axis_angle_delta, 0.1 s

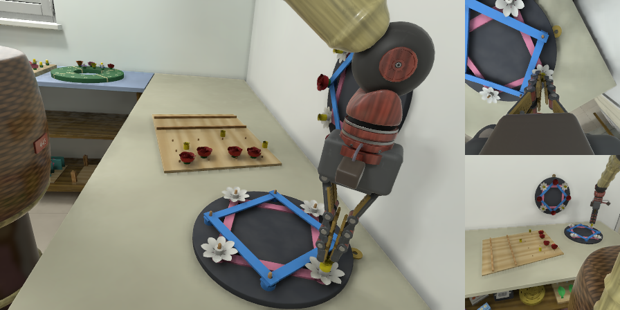R 747 -346 858, 0 0 -100, 78 -62 0, 4. Base. Camera 513 -656 1161, 18 89 -42, 98 -15 10

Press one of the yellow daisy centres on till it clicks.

position: 0.1 0.0 -0.3; gripper: 0.7
base: 0.0 0.0 0.0
